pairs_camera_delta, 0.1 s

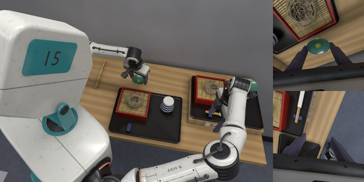R 351 133 960, -4 58 82, 0 82 -58, 86. L 13 -67 1189, 10 36 93, -86 -43 26, 77. Base. Camera 1866, 4 -58 -82

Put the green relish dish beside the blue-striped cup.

R: position x=+0 y=+0 z=+0 rotation rx=+0.2 ry=-0.1 rz=+0.0 | L: position x=+48 y=+25 z=-35 rotation rx=-0.7 ry=+10.3 rz=+11.1 grip=-10 | base forward=+0 left=+0 turn_left=+0.0
